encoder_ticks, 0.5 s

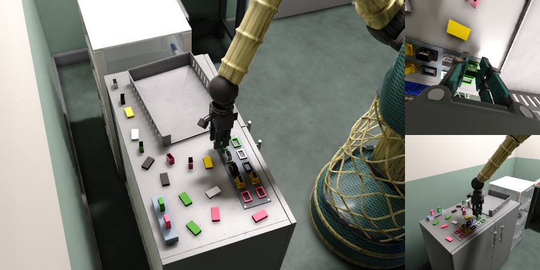R joints 142 16 0 106 -22 -36 29, 719 -339 54, 1 0 -100, -36 -93 0, 25. Torso joints 533. Base. Camera 1398 350 1264, -41 -47 -78, -77 64 2
3663,2233,2049,3259,1797,1638,2375,25,533,0,0,2048

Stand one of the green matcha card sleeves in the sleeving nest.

3649,2231,2048,3258,1795,1650,2374,23,533,0,0,2048
